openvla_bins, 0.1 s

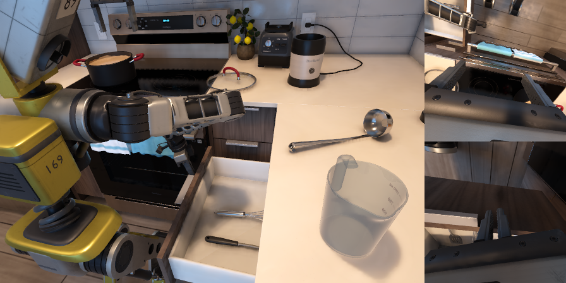R -87 123 1044, 34 81 48, -7 -49 87, 9. L -308 -374 827, 8 81 57, -96 -9 25, 110. Camera 1382, -8 -82 -57

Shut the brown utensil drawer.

130 128 128 128 128 128 22 128 128 128 128 128 128 255
